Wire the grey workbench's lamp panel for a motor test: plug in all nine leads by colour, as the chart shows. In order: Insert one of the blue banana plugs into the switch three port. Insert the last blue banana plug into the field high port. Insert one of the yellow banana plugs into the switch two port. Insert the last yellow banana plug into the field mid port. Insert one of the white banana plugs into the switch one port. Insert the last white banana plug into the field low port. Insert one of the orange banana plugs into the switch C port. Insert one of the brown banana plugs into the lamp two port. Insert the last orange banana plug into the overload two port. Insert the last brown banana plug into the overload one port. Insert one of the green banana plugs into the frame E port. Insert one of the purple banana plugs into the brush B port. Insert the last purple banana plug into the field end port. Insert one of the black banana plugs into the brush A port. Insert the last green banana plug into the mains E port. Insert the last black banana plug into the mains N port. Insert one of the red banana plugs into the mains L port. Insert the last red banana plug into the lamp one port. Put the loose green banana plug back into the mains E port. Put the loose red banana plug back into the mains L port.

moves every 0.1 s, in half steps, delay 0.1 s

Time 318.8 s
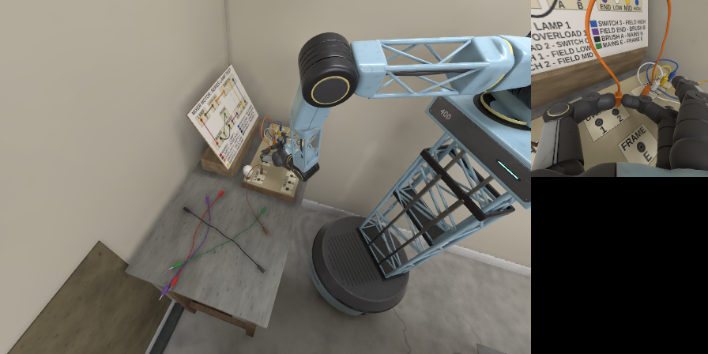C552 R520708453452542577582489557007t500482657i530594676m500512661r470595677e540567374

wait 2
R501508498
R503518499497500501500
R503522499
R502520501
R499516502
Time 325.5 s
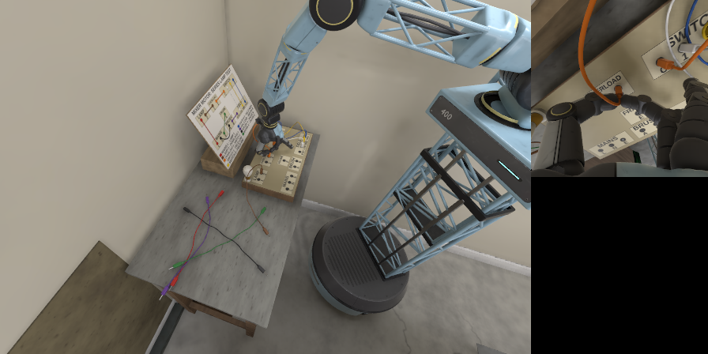C552 R521716454505600504582494557001t500486656i530607670m500511659r470608670e546542413

Ri500492505r500497502
Ri500493504r500501499
hold
hold
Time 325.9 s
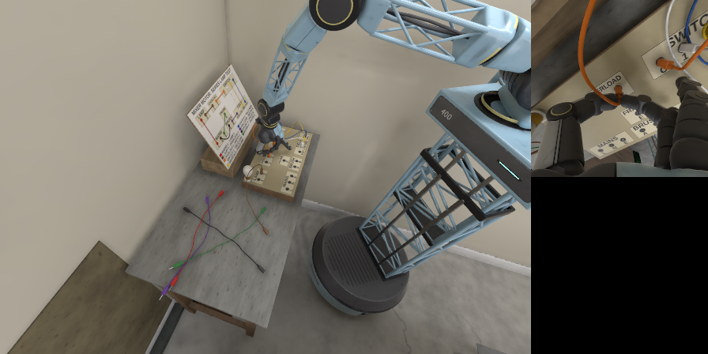C552 R521716454505600504582494557001t500486656i530598675m500511659r470603674e546542413

Rt500511494i500502499m500480488
R502518501t500503498i500513493m500492495r500513491
R502514501t500493501i500517490m500506499r500520485
R502508501t500490502i500523484m500511501r500517487
R504500497t500488504m500513503
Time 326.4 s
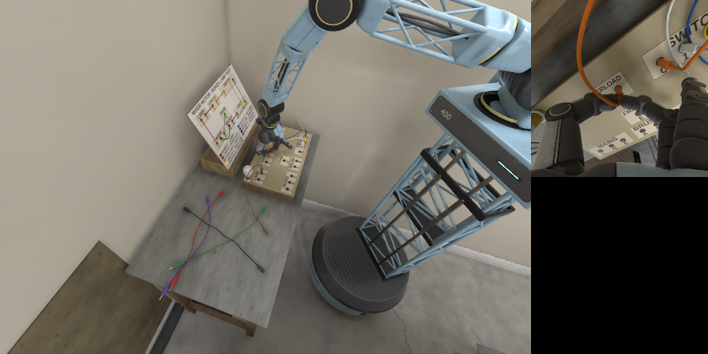C552 R521716454505600504582493557006t500484654i530614666m500514657r470616665e546542413

R506492492t500488504i500508493m500511503r500506495
R510482480t500489504i500504496m500504501r500504497
R514470471t500498501i500504497m500499500
R517458462t500502500i500505496m500498500r500505496
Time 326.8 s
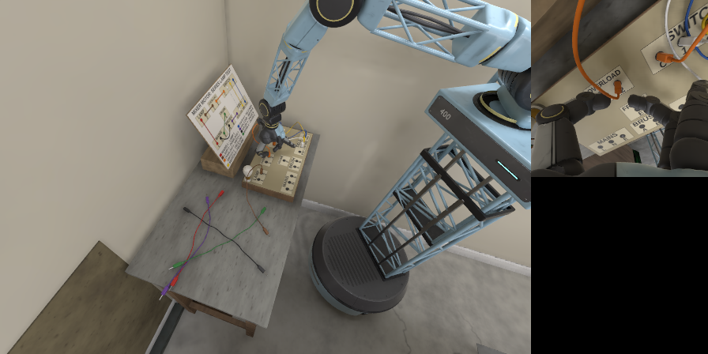C552 R523713451505600504582493557027t500473658i530621661m500523660r470620662e547537412

R518452451498500499500r500505495
R511452438494502499500
R501458427490504497500r500504496
R494474414487504495500r500503497e500472469
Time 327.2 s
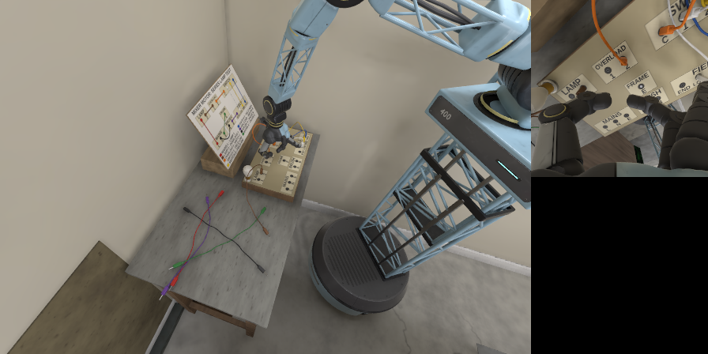C552 R525703439505600501583495556022t500476658i530624657m500522660r470620661e548526406

R489490402484504492500r500503497e494492468
R485506401484504492500e489510468
R483516400484502492500r500503497
R484522398484502492500r500503497
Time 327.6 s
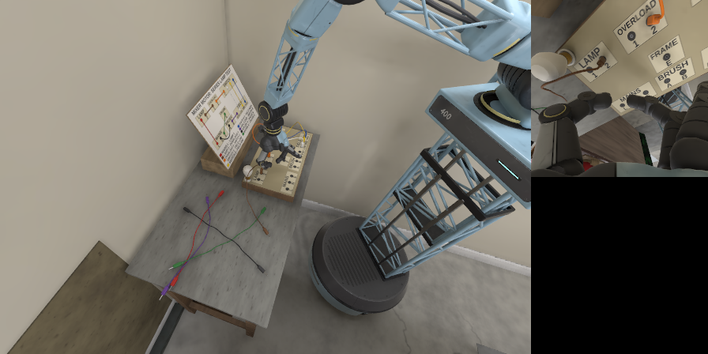C552 R524703418511599490584496554022t500476658i530624657m500522660r470619662e547527399

R484522398484502492500r500503497
R485524401484502492500r500507494
R485524401484502492500
R483522400487502491500r500507494
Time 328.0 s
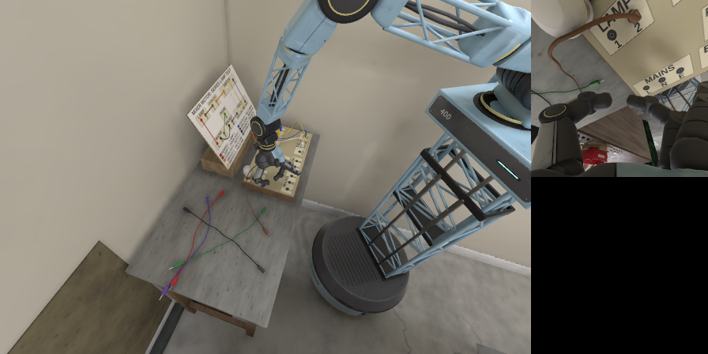C552 R521708398517597480585496553022t500476658i530624657m500522660r470622660e544533391

R486524399487500491500
R484524398487500491500
R485526401487500491500
R485528405488500492500
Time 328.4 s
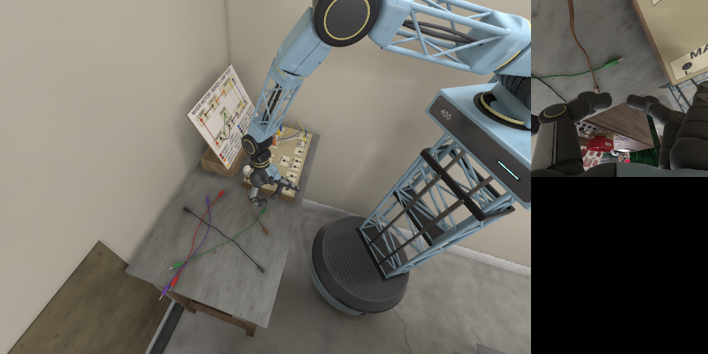C552 R519713377523593472584495553022t500476658i530624657m500522660r470625657e542541382

R487532411490500493500
R490534426492500494500
R491532446494500495500
R496526469
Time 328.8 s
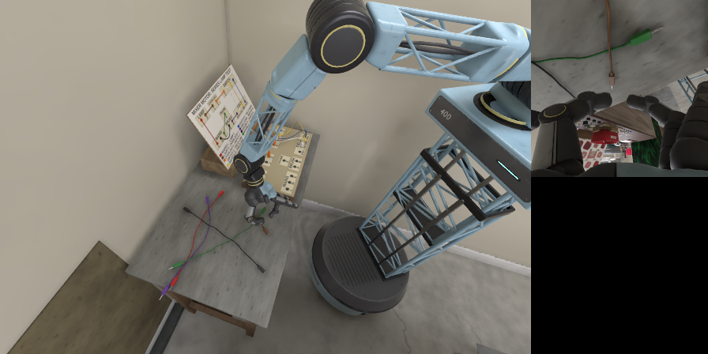C552 R517720361529590467584493554022t500476658i530624657m500522660r470625657e540550375

R496518485
hold
hold
hold
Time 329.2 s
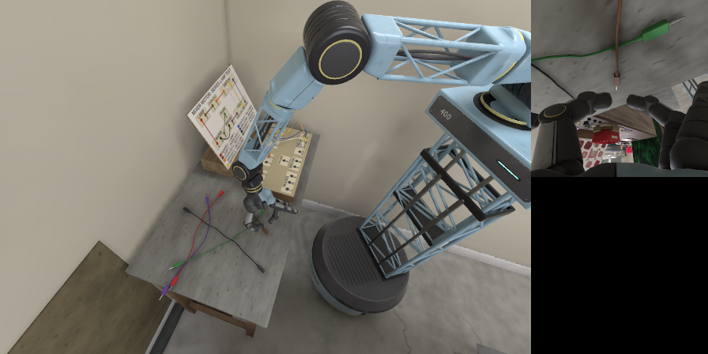C552 R517722359529590467584493554022t500476658i530624657m500522660r470625657e540553374

hold
hold
R500512500500498500500
R502524501
R503538499500498500500
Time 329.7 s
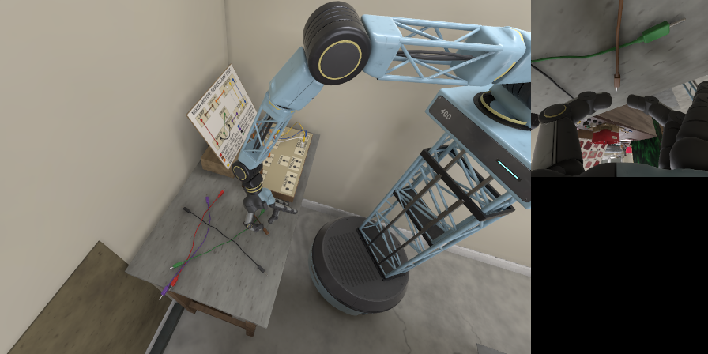C552 R517724359529590467584493554022t500476658i530624657m500522660r470625657e540555374

R504546497500498500500
R504544497
R501534498500498500500
R500520500
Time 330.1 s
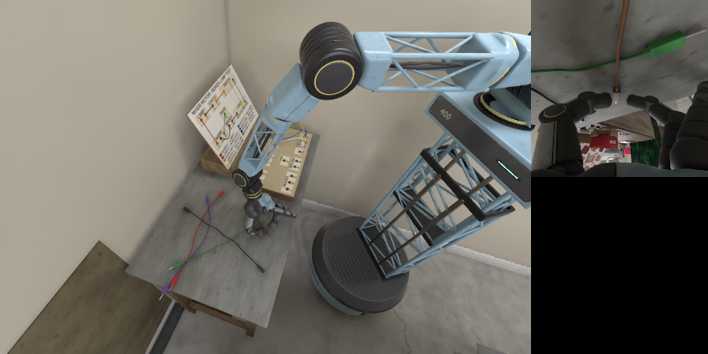C552 R517732359530590467583493556022t500476658i530624657m500522660r470625657e540563374

R502514501
hold
hold
Rt500499501i500501499
hold
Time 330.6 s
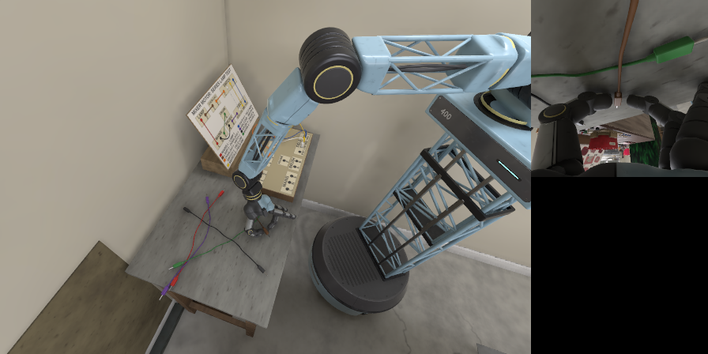C552 R517733358529590467583493556022t500477657i530625656m500522660r470625657e540564374

Rt500499502
Ri500499500
hold
Rt500498502
Rt500500502m500498500
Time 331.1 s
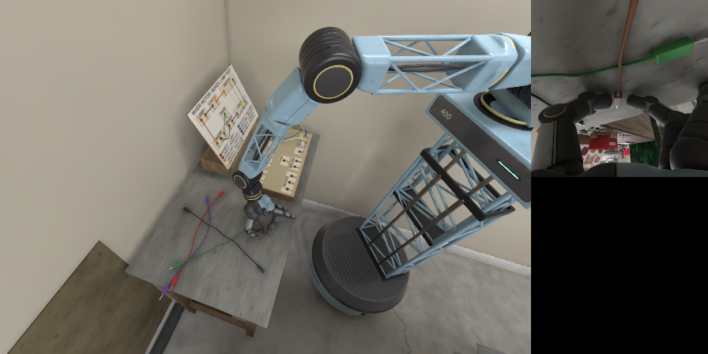C552 R517733358529590467583494556022t500477657i530624656m500521660r470625657e540564374

Rt500504501m500495500
R501508503m500495500
Rm500495500
Rt500503501m500495500
Ri500500501m500495500
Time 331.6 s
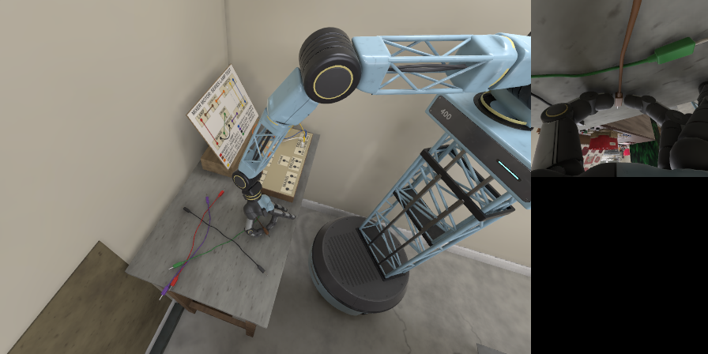C552 R517733358529590467583494556013t500480657i530625656m500516660r470625657e540564374

Rt500503501m500495500
Rt500498501m500499500
Rt500501500i500497503m500495497r500498501
Rt500504498i500494505m500491494r500495505
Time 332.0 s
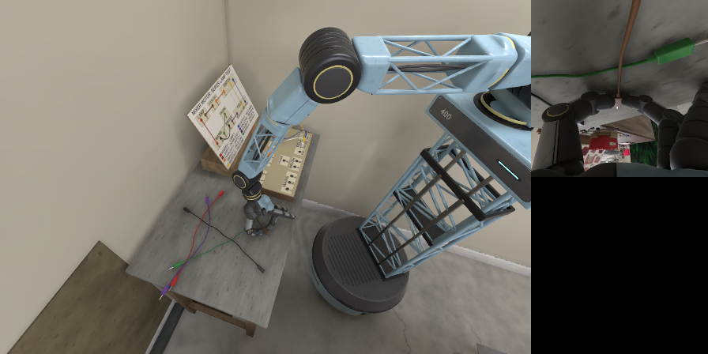C552 R517734358529590467583494556009t500481657i530625656m500513661r470625657e540564374

R504506502t500507497i500491508m500488492r500492506
Rm500489494r500492506
Rt500507498m500489495r500492506
R503504499t500507498i500490508r500492505
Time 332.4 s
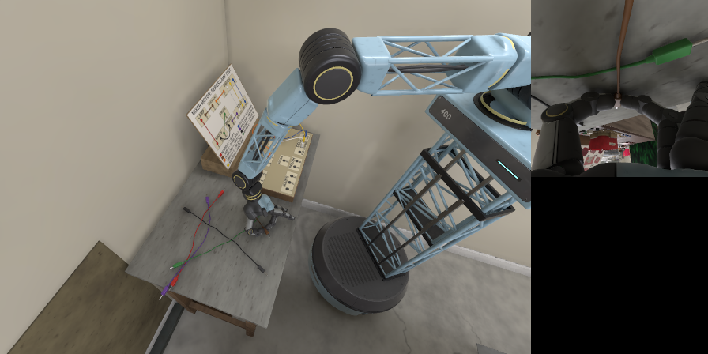C552 R517734359530590468583492556006t500481656i530623659m500511659r470616664e540565373

Ri500490508r500492505
Rm500488494r500492505
Rt500507497r500492505
Rr500492505
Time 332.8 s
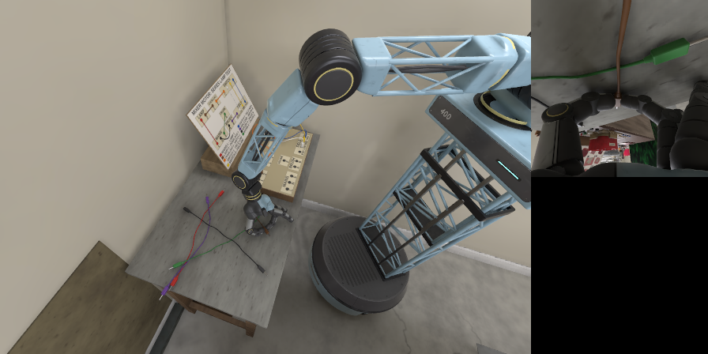C552 R518734359531590468583492556006t500482656i530621660m500511659r470607670e540565372

Rr500492504
Rr500491504
hold
R501500498
